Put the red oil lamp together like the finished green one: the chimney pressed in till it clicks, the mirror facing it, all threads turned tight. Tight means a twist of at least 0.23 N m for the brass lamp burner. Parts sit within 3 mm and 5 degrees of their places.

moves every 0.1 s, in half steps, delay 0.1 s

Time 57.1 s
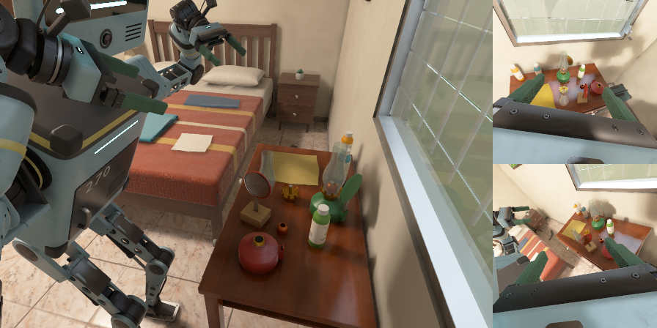C535 R465541365560550562558526422110e436567277 L496551467569550448437505422110e445581545

Le519512493
L500500502e535520485
Le537518483
Le537520483
L499500502e547522474
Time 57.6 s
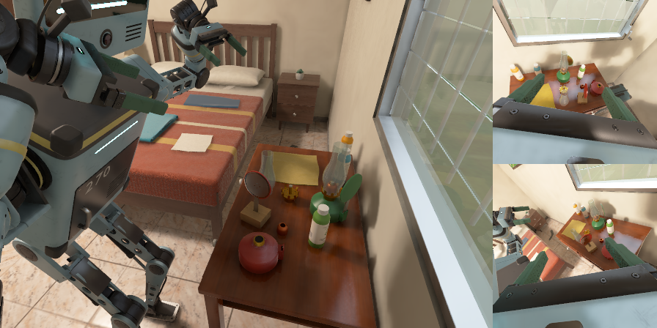C535 R465541365561550562558526422110e436567277 L496551467569550448437505422110e451584543

Le552524469
Le555522464
Le556520460
L502502500e552518459
Le534510471
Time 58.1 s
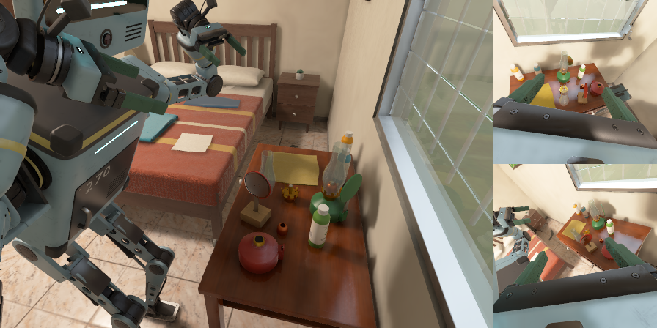C535 R465540365561550562558526422110e436567277 L496551467569550448437506423110e465590534

hold
hold
R513500501 L511498495498498500500e488494511
R531500501500498498500 L527500485497498503500e475486523
R560502502499498496500 L553500473495496505500e475472523
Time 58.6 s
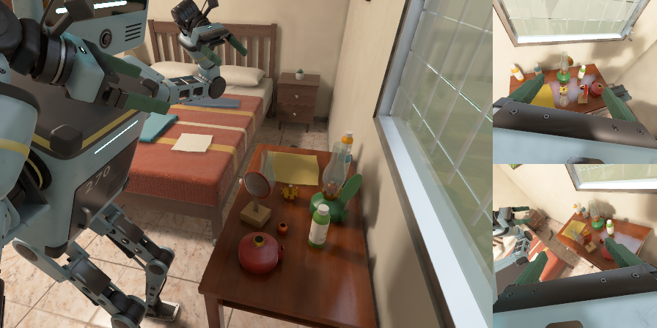C535 R468541366560550562558525423110e437568278 L499551465569551448438504422110e467590532

R579508501499498494494 L575500463494494508500
R579532501497496495500 L588506456492494510500
R568556500496496493491 L593514452493494512500
R549582500498496492500 L582536457496492516500
R529604501498496492491 L564560466498492517496
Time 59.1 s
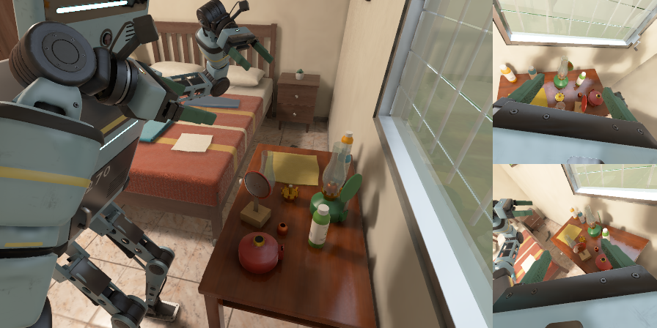C535 R486550366561549563562520424095e441577280 L519554455566555449442495419110e473587528

R521612501498496492500 L548586476500492518500
R520612499498498492491 L537606483501490520495
R520614499497498495500 L531614484503490522500
R521614501497496495491 L530614487506490525497
R521614501498496492500 L530614487507490527500
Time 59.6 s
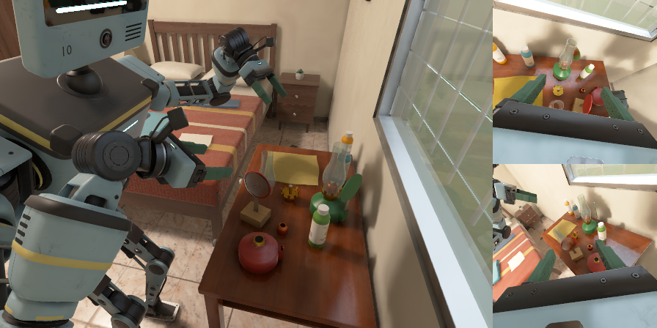C535 R492581366562546564566514426070e431600276 L531581449558568456451486414101e475596524

R520616499498496492491e448562496 L528616487509488529500
R520616499496496493500e451552500 L526616488511488530500
R522614499496498493490e456550505 L526614488514488532496
R523614501499498494500 L526614489516488533500
R523616501499496494491 L526616489519488535497
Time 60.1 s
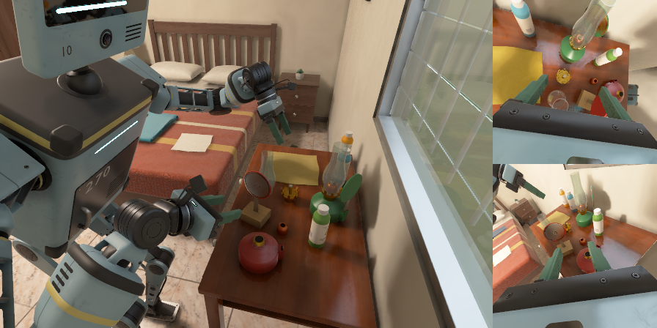C535 R497613366563543565569508428049e418616276 L538613445540587470466483407097e477606517

R521614501496496493500 L526614489521486536500
R520612499496498493493 L524612490524486537500
R518606500497498495500e481528515 L520606491523486536500
R516594500499498494497e491518513 L517592492522488532500
R512566499499498496500e496514509 L513564495518492522500
